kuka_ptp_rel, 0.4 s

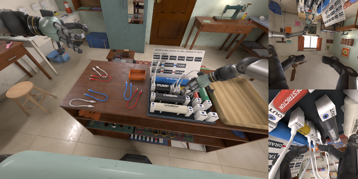R joints 97 61 -111 85 -44 28 -26, 625 -310 956, 25 56 -79, -87 49 8, 25, tips 0 -22 129, 23 100 132, 0 20 130, -23 102 129. L joints 96 81 -78 106 -27 54 -4, 535 237 1314, 22 -96 -18, 97 23 -1, 42, tips 0 31 129, 23 -102 129, 0 -29 131, -23 -102 129. Torso joints 753. Base. Head 6 50. Camera 132 8 1475, 63 6 -77, 10 -100 0

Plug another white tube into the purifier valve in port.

R: PTP_REL {A1 -2.11, A2 6.78, A3 3.83, A4 17.32, A5 2.94, A6 -19.07, A7 18.51}
R: GRIP(23.8)
R: SET_thumb({thumb_x 0.0, thumb_y 1.0, thumb_z 0.4})
L: PTP_REL {A1 -0.03, A2 -0.15, A3 -0.06, A4 -0.21, A5 -0.05, A6 0.04, A7 -0.09}
L: GRIP(42.6)
